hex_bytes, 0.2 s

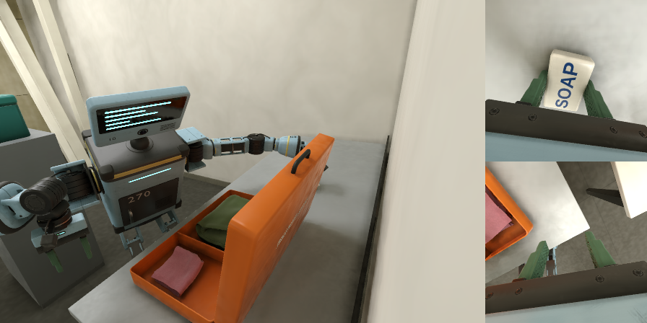R -501 473 501, 0 100 0, -77 0 -64, 59. L 346 660 1182, 0 100 0, -96 0 -28, 55. Base. Camera 678, -3 39 92, 100 7 0

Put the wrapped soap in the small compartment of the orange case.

8008008008008008007737F781074C8008008008CB800800800
